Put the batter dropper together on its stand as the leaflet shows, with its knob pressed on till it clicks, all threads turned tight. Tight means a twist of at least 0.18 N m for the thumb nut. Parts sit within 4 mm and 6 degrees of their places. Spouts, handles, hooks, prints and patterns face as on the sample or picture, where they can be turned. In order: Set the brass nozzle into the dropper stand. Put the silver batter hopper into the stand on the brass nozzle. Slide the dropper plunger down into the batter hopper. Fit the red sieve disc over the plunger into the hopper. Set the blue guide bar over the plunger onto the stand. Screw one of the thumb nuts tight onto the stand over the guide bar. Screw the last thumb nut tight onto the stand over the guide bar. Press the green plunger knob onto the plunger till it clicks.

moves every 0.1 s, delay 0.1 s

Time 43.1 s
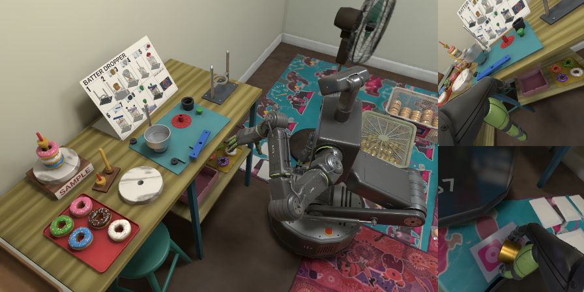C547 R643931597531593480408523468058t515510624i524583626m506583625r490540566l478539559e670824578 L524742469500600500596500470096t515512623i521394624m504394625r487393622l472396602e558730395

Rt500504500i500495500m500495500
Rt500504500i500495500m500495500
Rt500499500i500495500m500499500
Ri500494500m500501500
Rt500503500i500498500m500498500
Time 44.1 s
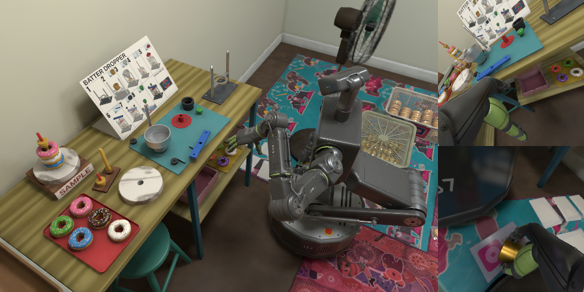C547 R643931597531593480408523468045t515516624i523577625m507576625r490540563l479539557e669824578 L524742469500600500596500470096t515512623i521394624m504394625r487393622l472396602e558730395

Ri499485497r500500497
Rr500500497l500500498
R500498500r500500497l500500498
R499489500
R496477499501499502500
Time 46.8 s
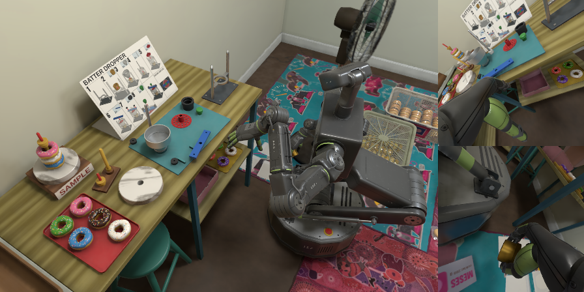C547 R613889592500600505415502447045t515516625i523576625m506575625r490542556l478541551e688808567 L524735469500600500596500470096t515512623i521394624m504394625r487393622l472396602e558723395

R501476500e500479501 L502476501e498481501
R500478501e499480501 L502477501e498481500
R500479500e498480501 L501479501e499482500
R500479501e498480501 L501479501e499482500
R501479500e498480501 L502479500e499482500
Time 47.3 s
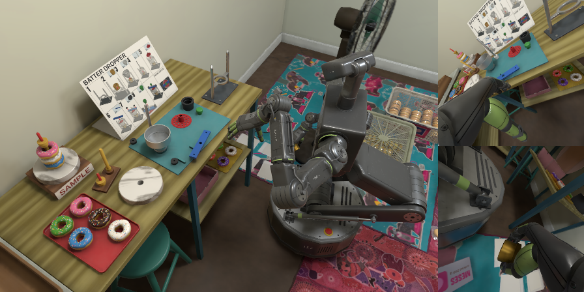C547 R613876592500600505415502447045t515516625i523576625m506575625r490542556l478541551e689796567 L524722469500600500596500470096t515512623i521394624m504394625r487393622l472396602e557711396

R501481500e497481501 L502480500e499483499
R501480500e498480501 L502479501e499483500
R500480501e497481501 L502480501e499483500
R501479501e498481501 L502479501e499482500
R501480500e498481501 L501479501e499483500
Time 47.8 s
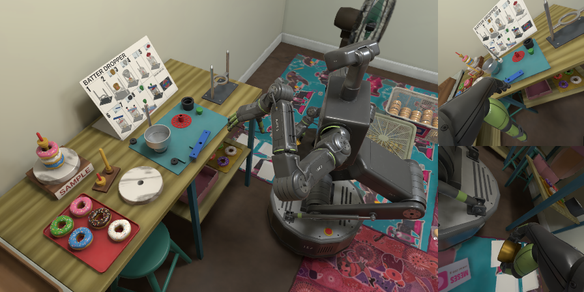C547 R613864592500600505415502447045t515516625i523576625m506575625r490542556l478541551e689785567 L524711469500600500596500470096t515512623i521394624m504394625r487393622l472396602e557700396

R501480500e498481501 L501480501e498483500
R500481500e497481501 L502481501e499483499
R500480501e497481501 L502480501e499483499
R501480500e497481501 L502479501e499483500
R501479500e498481501 L502479501e498483500
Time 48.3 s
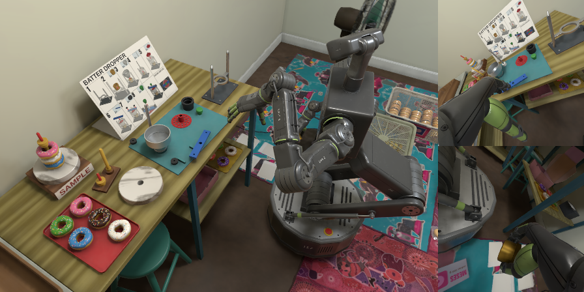C547 R613853592500600505415502447045t515516625i523576625m506575625r490542556l478541551e689774567 L524700469500600500596500470096t515512623i521394624m504394625r487393622l472396602e557688396

R501480500e497481501 L502480501e499483500
R501480501e497481501 L502480501e499483500
R501480501e497481501 L502479501e499483500
R501480500e497481501 L502479501e498483500
R501479500e497481501 L502479501e498482500
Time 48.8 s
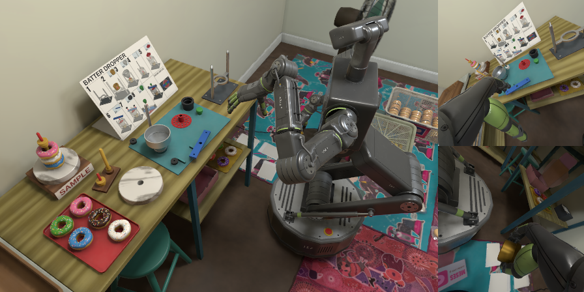C547 R613842592500600505415502447045t515516625i523576625m506575625r490542556l478541551e689762567 L524689469500600500596500470096t515512623i521394624m504394625r487393622l472396602e557677396

R501479500e497481502 L502479501e499482500
R501479501e497481502 L502479501e499483500
R501479500e497481502 L502479501e498483500
R501480500e496482501 L502480501e498483500
R501481500e496482501 L502480501e499483500
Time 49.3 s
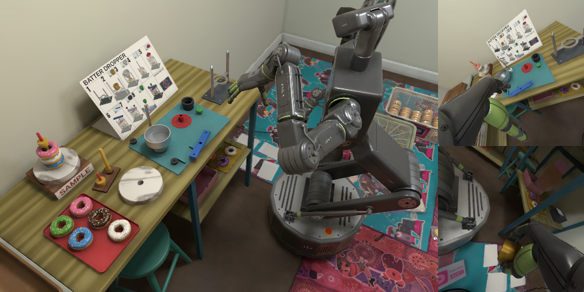C547 R613830592500600505415502447045t515516625i523576625m506575625r490542556l478541551e689751567 L524677469500600500596500470096t515512623i521394624m504394625r487393622l472396602e557666396

R501482501e495483501 L502481501e499484499
R501485501e494484501 L502484501e499485498
R500489500e494488501 L502489501e499489498
R500493500e495494502 L502493501e499495499
hold
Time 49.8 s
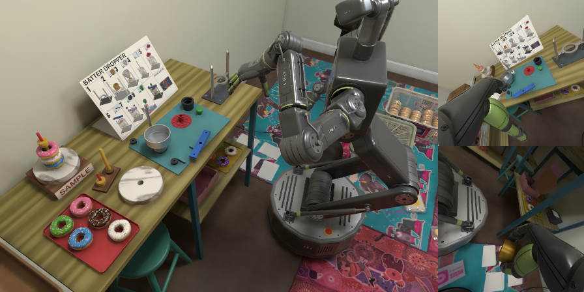C547 R613822592500600505415502447045t515516625i523576625m506575625r490542556l478541551e689741567 L524668469500600500596500470096t515512623i521394624m504394625r487393622l472396602e558656395

hold
hold
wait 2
B501502500
B502507500
B504515500
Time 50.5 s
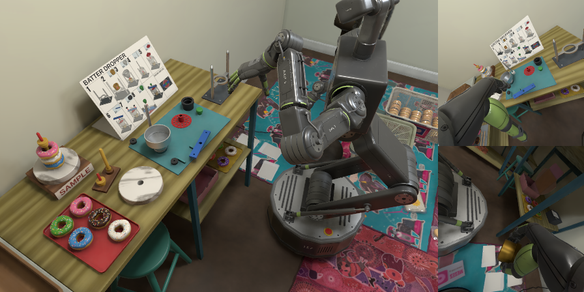C547 R613821592500600504415502447045t515516625i523576625m506575625r490542556l478541551e688740567 L524667469500600500596500470096t515512623i521394624m504394625r487393622l472396602e558655395

B507523500
B510531500
B511538500
B513544501
B515549501
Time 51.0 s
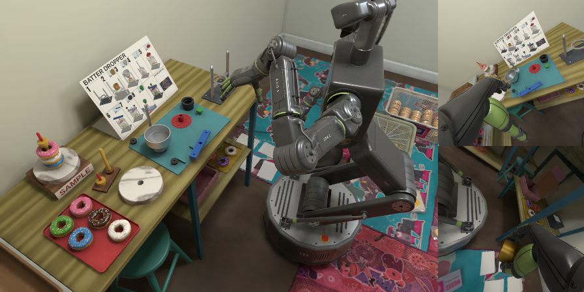C547 R605821580500600504415502447045t515516625i523576625m506575625r490542556l478541551e680740555 L517667458499600500596501470096t515512623i521394624m504394625r487393622l472396602e550656383

B517555500
B518559499
B519563500
B519565501
Rt501526494i500487498r500501499l500501500 B519567500
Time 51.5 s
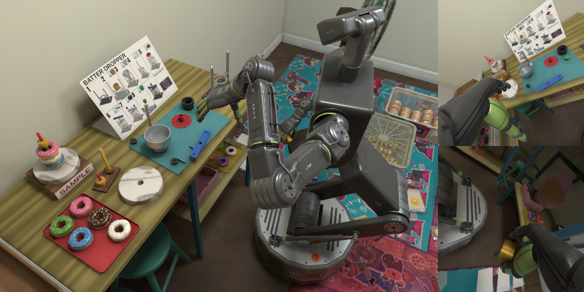C547 R587821554500600504415502447045t515516625i523576625m506575625r490542556l478541551e663740529 L499668432500600500596500471096t515512623i521394624m504394625r487393622l472396602e533656357

B520567500
B520567500
B520566501
B519564500
B518560500
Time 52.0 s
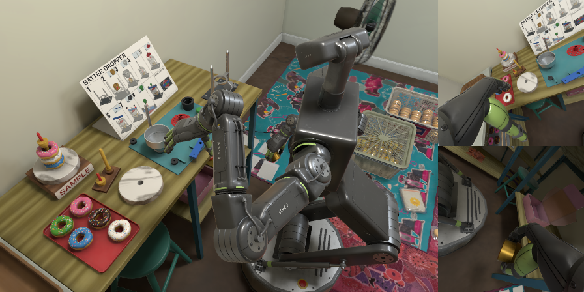C547 R566821523500600504416502447045t515516624i524576626m506576625r490543556l478542551e642740498 L478667400500600500596500471096t515512623i521394624m504394625r487393622l472396602e512656326

B517556500
B516552500
B514546500
B512540500
B510533500
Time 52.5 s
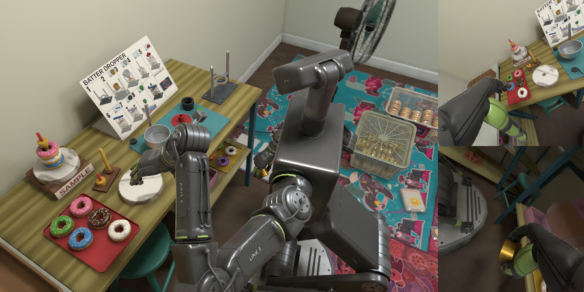C547 R549821497500600505416503447045t515516624i524576626m506576625r490543556l478542551e624740473 L460668374500600501596500471096t515512623i521394624m504394625r487393622l472396602e495656300

B508526500
B505519500
B503511500
hold
Rt503525494i499486497
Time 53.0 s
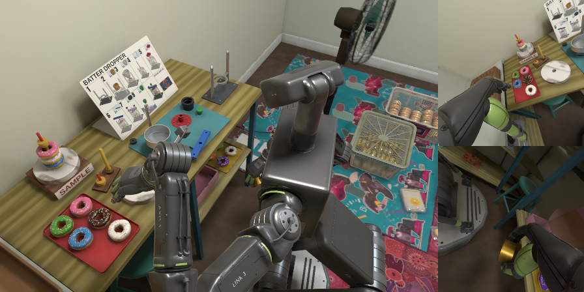C547 R542821486500600505416503447045t515516624i524576626m506576625r490543556l478542551e617740462 L453668363500600501596500471096t515512623i521394624m504394625r487393622l472396602e487656289

hold
hold
hold
hold
hold
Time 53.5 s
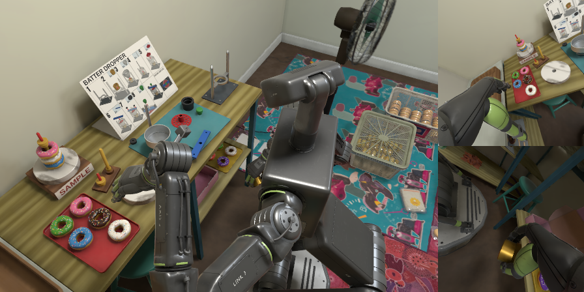C547 R542821487500600504415502447045t516516624i524576625m506576625r490543556l478542551e617740462 L453667364500600500596500471096t515512623i521394624m504394625r487393622l472396602e487656289

R501488503501499502500
R500474505502497504500
R501461508505494507500
R501453510507492510500
R501448511508490512500e518482504
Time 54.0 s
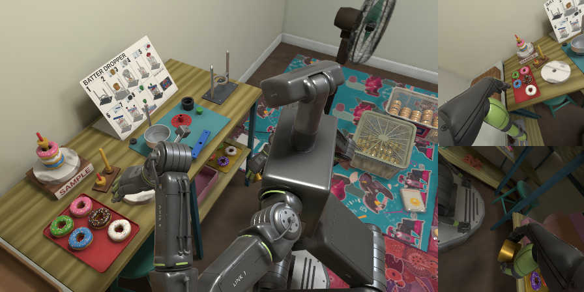C547 R541811489494599508418500443045t516516624i524576625m506576625r490543556l478542551e621736463 L453667364500600500596500471096t515512623i521394624m504394625r487393622l472396602e487656289

R501447512509489513500
R501447512509490513500
R500447512508490513500
R499448511508489513500e505493500
R498448511509489513500e498504494
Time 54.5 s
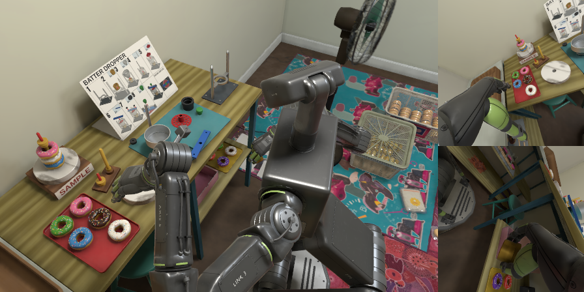C547 R541783495469593520431493428045t516516624i524576625m506575625r490543556l478542551e632725464 L453667364500600500596500471096t515512623i521394624m504394625r487393622l472396602e487656289

R497448510509490513500e492512494
R496448510508490513500e492509503
R494448511508490513500
R493448511509490513500
R492449510509490513500t500525494
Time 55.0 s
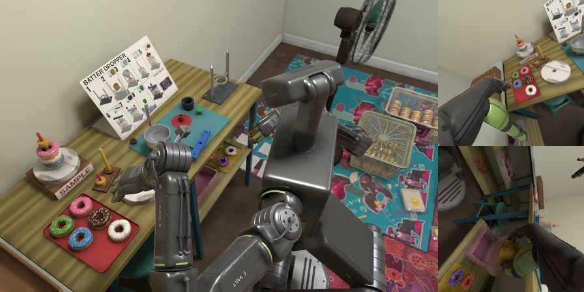C547 R538754501444578526449491414045t517516624i524576625m507575625r490543556l478542551e631727462 L453667364500600500596500471096t515512623i521394624m504394625r487393622l472396602e487656289

R490449509509489513500
R484451510508489513500
R477455510508490514500
R467466510509490514500
R458478509509490513500e471504545
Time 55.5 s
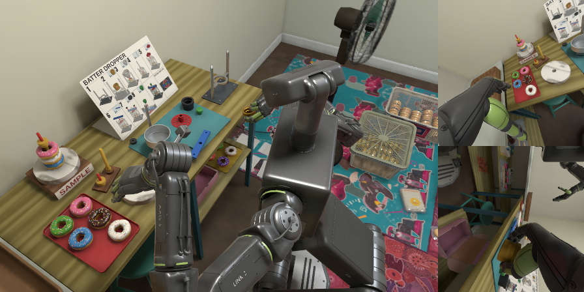C547 R529727506422558524468496405045t517516624i524576625m507575625r490543556l478542551e626728476 L453667364500600500596500471096t515512623i521394624m504394625r487393622l472396602e487656289

R451491508508492511500e468502543
R449502506506494509500e466502538
R452513505503496505500e468501531
R459522505e472501524
R473525503
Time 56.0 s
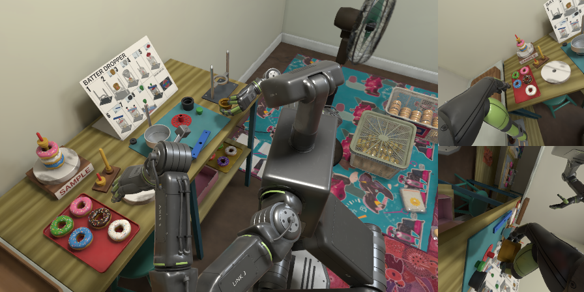C547 R503723511410541518482504402045t517516624i524576625m507575625r490543556l478542551e611730496 L453667364500600500596500471096t515512623i521394624m504394625r487393622l472396602e487656289

R486524501
R496516500
Rt499525495
hold
hold
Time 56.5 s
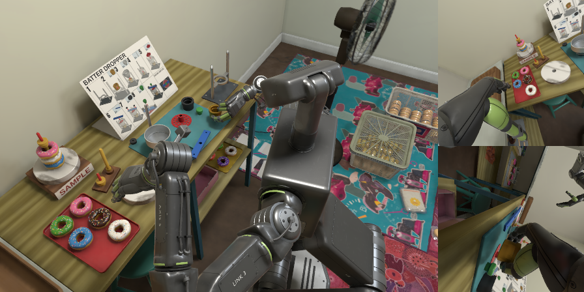C547 R495732512410541518482504402045t516516624i524576625m507575625r490543556l478542551e606731498 L453667364500600500596500471096t515512623i521394624m504394625r487393622l472396602e487656289

hold
R501499499
R502498499
R502497499
hold
hold
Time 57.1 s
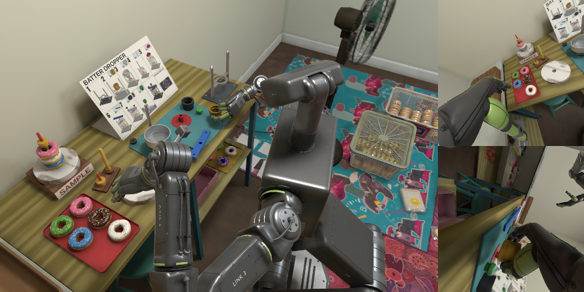C547 R495732512410541518482504402045t515516624i524576625m507575625r490543556l478542551e606731498 L453667364500600500596500471096t515512623i521394624m504394625r487393622l472396602e487656289

hold
R501501499
R501503499
R501504499
R501505499500500499500
R501505500
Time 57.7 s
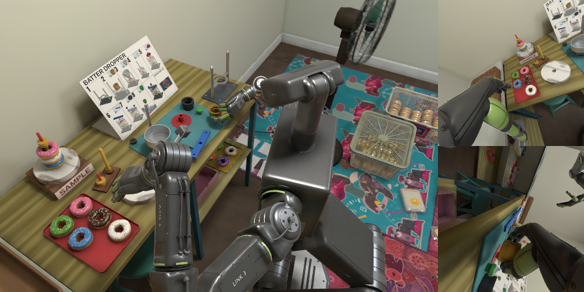C547 R495733512410541518482504402045t515516624i524576625m507575625r490543556l478542551e606732497 L453667364500600500596500471096t515512623i521394624m504394625r487393622l472396602e487656289

R502505500
R502505499
R501505499500500499500
R501505500
R501505500
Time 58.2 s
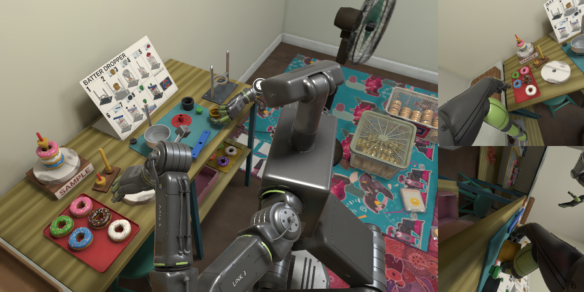C547 R495736512411542518482504402045t515516624i524576625m507575625r490543556l478542551e606732497 L453667364500600500596500471096t515512623i521394624m504394625r487393622l472396602e487656289

R502505499
R501505499
R501504499
hold
R501499499
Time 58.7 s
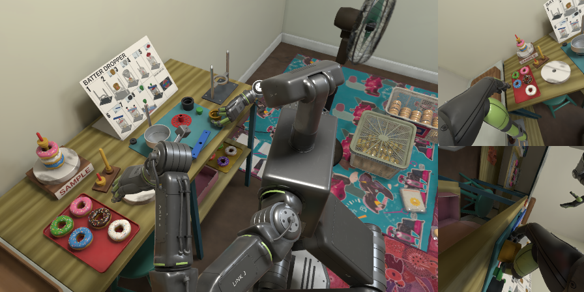C547 R495739512411542518482504402045t515516624i524576625m506575625r490543556l478542551e606733496 L453667364500600500596500471096t515512623i521394624m504394625r487393622l472396602e487656289

Rt502526494
hold
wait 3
R502500500t501521496i499489499m499492498
Rt500508499i500496499m500497499
Rt500499500i500501500m500501500
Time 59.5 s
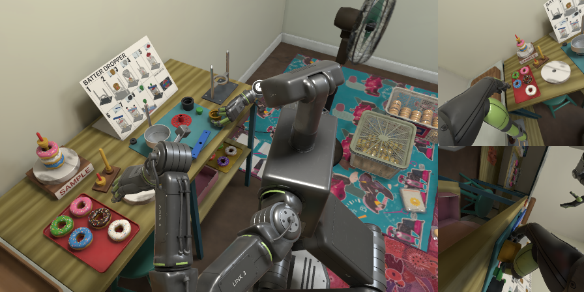C547 R495739512411542518482504402045t516516624i524576626m506575625r490543556l478542551e606733496 L453667364500600500596500471096t515512623i521394624m504394625r487393622l472396602e487656289

Rt500497500i500503500m500503500
Rt500496500i500504500m500505500
Rt499486500i500515500m500516500r500499502l500500502
Rt499484500i500516500m500518500r500498506l501498505
Rt499489500m500512500r500499504l501497505
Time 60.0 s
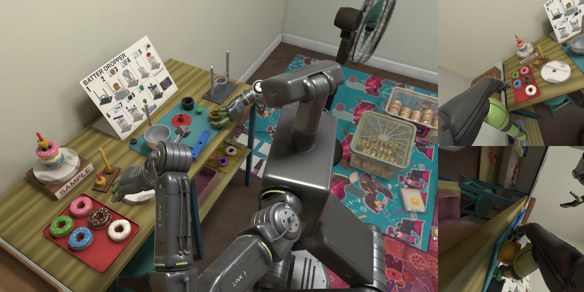C547 R495738512411542518482504402068t515505625i525588626m507588626r490542557l478542552e606733496 L453667364500600500596500471096t515512623i521394624m504394625r487393622l472396602e487656289

Ri499504500r500499507l501498505
Rl500500503
Rt500501500r500499504l500500502
Rl500500502
Rr500500501
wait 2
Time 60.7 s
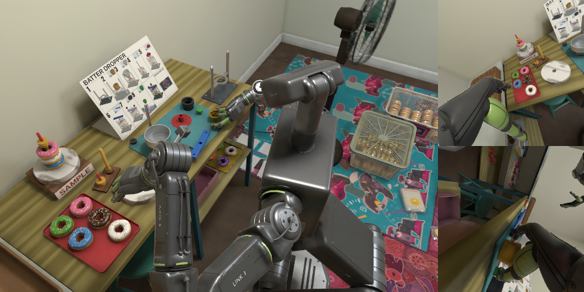C547 R495739512411542518482504402082t515499625i524595626m507595626r490540566l478539559e606733496 L453667364500600500596500471096t515512623i521394624m504394625r487393622l472396602e487656289

R502495499498503499500
R504491498495507498500
R504491497493511497500
R502493498491514496500
R501494499490514496500
